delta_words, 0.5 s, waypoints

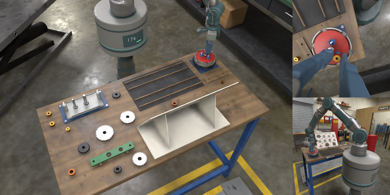R 348 999 1200, 1 100 0, 17 0 98, 24. Base. Camera 1084, -1 77 64, 100 1 0

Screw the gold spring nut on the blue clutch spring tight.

R left 12 near 5 ccw 65
